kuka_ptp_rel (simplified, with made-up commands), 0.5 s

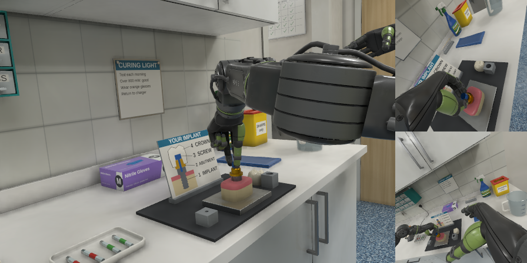R joints 78 45 -22 107 -96 82 -96, 479 -144 358, 9 89 -45, 99 -11 -2, 96, tips 15 -12 123, 21 106 124, 4 106 125, -13 107 122, -28 104 102. L joints 106 49 -97 79 100 -61 2, 598 250 109, -3 -1 -100, -87 49 2, 11, tips 16 -34 124, 24 -61 125, 6 -59 125, -10 -43 56, -22 -42 51. Torso joints 355. Camera 77 753 292, 79 -60 -14, -61 -79 -7

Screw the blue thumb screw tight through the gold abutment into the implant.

R: PTP_REL {A1 -0.12, A2 0.09, A3 0.06, A4 0.22, A5 0.01, A6 -0.04, A7 0.09}
L: PTP_REL {A1 -10.43, A2 -6.08, A3 17.47, A4 -16.60, A5 9.00, A6 -16.08, A7 -38.16}
L: GRIP(13.1)
L: SET_thumb({thumb_x 0.1, thumb_y 10.1, thumb_z 2.3})
L: SET_index({index_x 1.3, index_y -8.9, index_z 2.0})
L: SET_middle({middle_x 0.4, middle_y -5.0, middle_z 1.4})
